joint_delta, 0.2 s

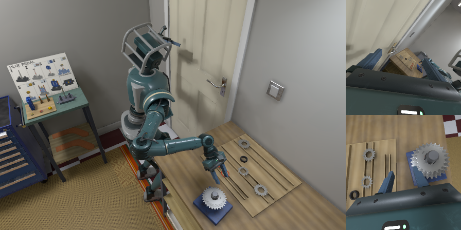R joints 84 122 -89 123 -126 72 75, 253 -632 123, 25 -56 -79, -92 -40 -1, 50. L joints 21 49 56 129 -59 89 23, 285 310 410, 60 -80 -7, -71 -57 42, 110. Torso joints 323. Base. Camera -132 -1157 1063, 20 73 -66, 96 -27 -1

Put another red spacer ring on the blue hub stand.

R487460466526464463519500 B500500500
